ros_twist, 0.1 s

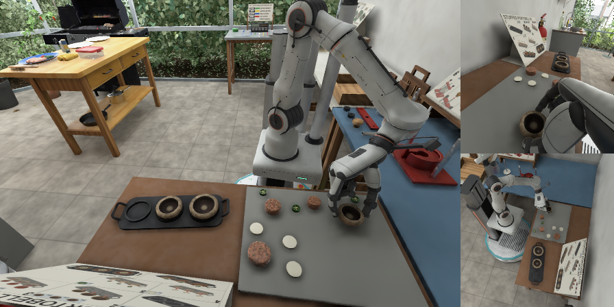R 443 216 55, 46 11 -88, 24 -97 0, 40, tips 21 24 176, 22 107 178, 9 62 95, -13 58 84, -30 57 76. Camera 890 -6 580, -75 -22 -63, -25 97 -3

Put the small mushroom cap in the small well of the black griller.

twist: {linear: {x: 0.022, y: -0.124, z: 0.105}, angular: {x: 0.00, y: -0.01, z: -0.23}}
gripper: {position: 0.025}
thumb: {thumb_x: 0.000, thumb_y: 0.000, thumb_z: 0.000}
index: {index_x: 0.000, index_y: 0.000, index_z: 0.000}
middle: {middle_x: 0.000, middle_y: 0.002, middle_z: -0.022}
ring: {ring_x: -0.009, ring_y: 0.007, ring_z: -0.023}
little: {little_x: -0.005, little_y: 0.008, little_z: -0.017}
